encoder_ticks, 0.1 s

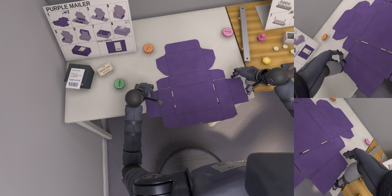R joints 12 35 -19 110 36 -76 6, 488 -239 855, -11 -4 -99, 92 37 -12, 96, tips 15 -12 123, 21 104 125, 4 103 125, -13 107 122, -28 104 102. L joints 6 19 -4 111 25 -84 -8, 482 237 849, -11 3 -99, -94 33 11, 0, tips 33 -78 95, 29 -109 122, 5 -41 64, -10 -38 59, -22 -37 55. Torso joints 751. Base. Camera 137 198 1772, 35 4 -94, -11 -99 -8
2184,2449,1834,3296,2454,1179,2114,96,15,-12,123,21,104,125,4,103,125,-13,107,122,-28,104,102,2120,2259,2002,3308,2338,1089,1961,0,33,-78,95,29,-109,122,5,-41,64,-10,-38,59,-22,-37,55,751,0,0,2048

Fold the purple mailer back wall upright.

2180,2459,1837,3325,2477,1173,2101,96,15,-12,123,21,106,124,4,105,125,-13,107,122,-28,104,102,2141,2271,2007,3273,2405,1122,1898,0,33,-78,95,29,-109,122,5,-41,64,-10,-38,59,-22,-37,55,751,0,0,2048
